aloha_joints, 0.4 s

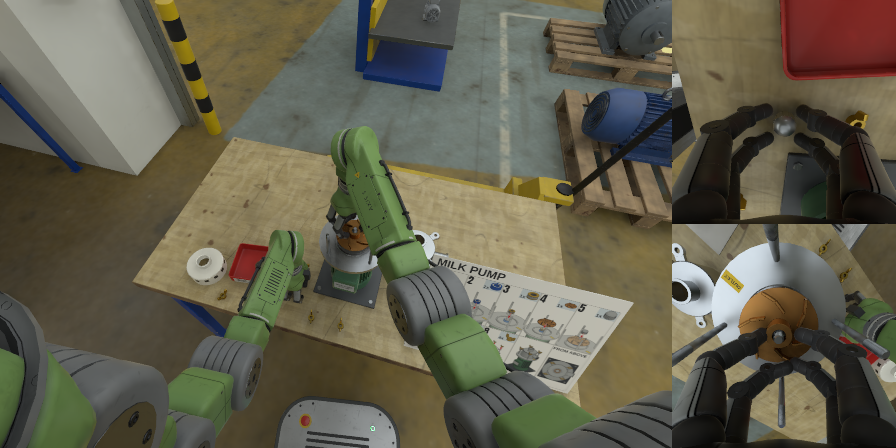R joints -24 17 47 40 133 132 32, 550 16 987, -2 1 -100, -56 83 2, 26, tips 19 -23 147, 18 19 146, -18 13 144, -18 2 138. L joints -6 -7 36 49 152 93 -29, 460 160 756, 0 0 -100, 99 -12 0, 24, tips 18 20 147, 18 -20 147, -18 -19 147, -18 20 147. Torso joints 820. Base. Head 6 56. Camera 104 7 1655, 56 5 -83, 10 -100 0
[-0.098, -0.123, 0.621, 0.857, 2.660, 1.623, -0.507, 0.19, 0.018, 0.020, 0.147, 0.018, -0.020, 0.147, -0.018, -0.019, 0.147, -0.018, 0.020, 0.147, -0.420, 0.289, 0.827, 0.690, 2.314, 2.302, 0.557, 0.21, 0.019, -0.023, 0.147, 0.018, 0.019, 0.146, -0.018, 0.013, 0.144, -0.018, 0.002, 0.138, 0.820, 0.000, 0.000, 0.000, 0.097, 0.975]

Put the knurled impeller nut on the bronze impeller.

[-0.098, -0.124, 0.622, 0.858, 2.659, 1.623, -0.507, 0.11, 0.018, 0.015, 0.147, 0.018, -0.015, 0.147, -0.018, -0.013, 0.147, -0.018, 0.015, 0.147, -0.421, 0.290, 0.828, 0.688, 2.312, 2.305, 0.556, 0.09, 0.019, -0.020, 0.146, 0.018, 0.016, 0.145, -0.018, 0.011, 0.143, -0.018, 0.003, 0.138, 0.820, 0.000, 0.000, 0.000, 0.096, 0.975]
